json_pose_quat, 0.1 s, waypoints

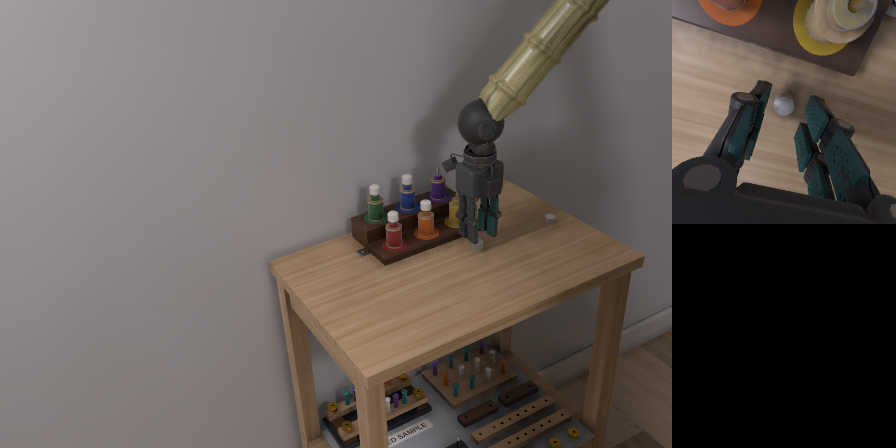R 710 -64 48, 0 0 -100, -23 -97 0, 36. Base. Camera -37 897 776, 68 -54 -50, -66 -75 -8
{"arm": {"position": [0.710, -0.064, 0.048], "rotation": [0.001, -0.993, 0.117, 0.000], "gripper": 0.036}, "base": [0.000, 0.000, 0.000]}

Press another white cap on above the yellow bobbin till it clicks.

{"arm": {"position": [0.712, -0.065, 0.047], "rotation": [-0.001, -0.993, 0.114, 0.000]}}
